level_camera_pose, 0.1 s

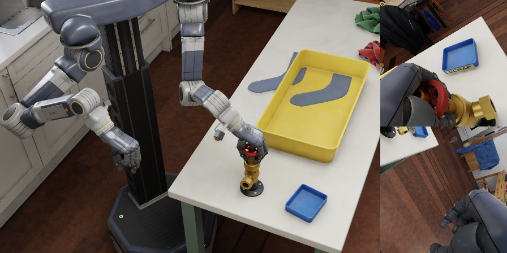R -269 1125 1064, -7 94 -34, 98 0 -21, 14, tips 15 26 125, 15 67 125, 6 44 74, -10 40 66, -21 39 60. L 116 1254 1206, 0 100 -1, -97 0 25, 21, tips 15 -31 123, 22 -66 124, 4 -66 124, -13 -64 122, -28 -66 110. Base. Camera 1405, -5 67 74, 100 7 0
R433781516493594466598500479014t500500500i500500500m500500500r500500500l500500500 L529814552500600499403500525021t500500500i500500500m500500500r500500500l500500500 B500500500

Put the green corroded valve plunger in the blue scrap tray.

R433781516493594467598500479014 L529813551500600500402500479006t503480493i499514496m500502499r500499500
